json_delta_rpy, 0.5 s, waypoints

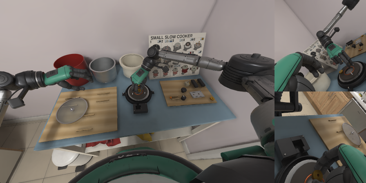R 454 -85 74, -1 0 -100, -49 87 0, 17, tips 15 31 124, 24 63 126, 6 63 125, -10 43 56, -22 41 51. L 426 175 197, 20 -54 -81, -27 77 -58, 46, tips 15 -16 125, 24 -77 125, 6 -77 125, -10 -40 66, -21 -39 60. Base. Head -9 48. Camera 103 -12 513, 61 -10 -79, -16 -99 1

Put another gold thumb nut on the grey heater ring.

{"right": {"position": {"x": 3.4, "y": 46.0, "z": 0.1}, "rotation": {"roll": -0.2, "pitch": -0.3, "yaw": 12.0}, "grip": 0.02, "thumb": {"thumb_x": 1.1, "thumb_y": 12.6, "thumb_z": -3.8}, "index": {"index_x": -1.6, "index_y": -8.7, "index_z": -2.8}, "middle": {"middle_x": -0.1, "middle_y": -4.4, "middle_z": -1.7}, "ring": {"ring_x": -0.1, "ring_y": 0.2, "ring_z": -0.1}, "little": {"little_x": 0.4, "little_y": 0.0, "little_z": 0.0}}, "left": {"position": {"x": 0.0, "y": 0.1, "z": 0.2}, "thumb": {"thumb_x": 0.3, "thumb_y": 0.3, "thumb_z": 0.0}, "index": {"index_x": 0.0, "index_y": 0.8, "index_z": 0.0}, "middle": {"middle_x": 0.0, "middle_y": 0.8, "middle_z": 0.0}, "ring": {"ring_x": 0.0, "ring_y": 0.0, "ring_z": -0.2}, "little": {"little_x": 0.2, "little_y": 0.0, "little_z": 0.1}}, "base": {"forward": 0.1, "left": 0.0, "turn_left": 0.0}}
